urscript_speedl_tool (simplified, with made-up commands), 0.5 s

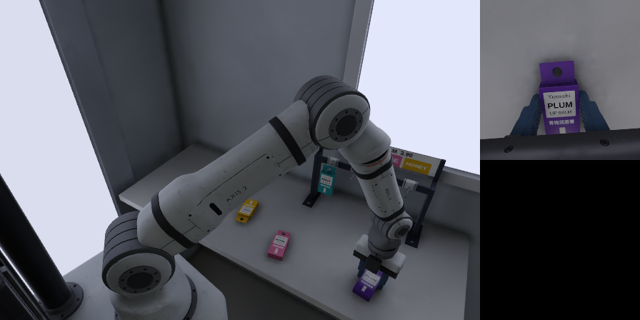R 329 756 506, -1 100 -1, 73 0 -68, 45. Base. Camera 1594, -2 57 82, 100 4 0

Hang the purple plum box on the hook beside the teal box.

speedl(in_tool([0.006, -0.006, -0.121, -0.20, 0.26, -0.05]), a=5)
rq_move(155)
set_base([0.000, 0.000, 0.000])
